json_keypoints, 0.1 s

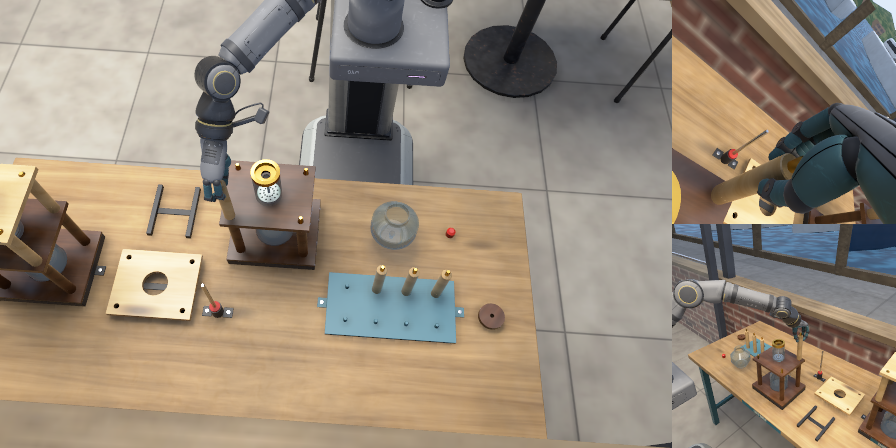R 592 -283 313, 2 0 -100, 99 -17 2, 16, tips 12 24 104, 18 52 105, 4 53 105. Base. Camera 1095 -57 1206, -45 0 -90, -6 100 3
{"arm": {"points": [588.9, -282.4, 432.7, 573.6, -279.9, 312.4, 609.5, -285.9, 313.2], "thumb": [12.3, 23.6, 104.0], "index": [18.0, 52.2, 105.2], "middle": [3.7, 53.1, 105.1]}, "base": [0.0, 0.0, 0.000]}

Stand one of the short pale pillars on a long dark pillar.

{"arm": {"points": [589.0, -282.3, 425.4, 581.0, -281.1, 305.2, 602.2, -284.6, 305.7], "thumb": [13.3, 34.0, 101.1], "index": [17.5, 44.8, 102.9], "middle": [4.0, 49.7, 103.9]}}
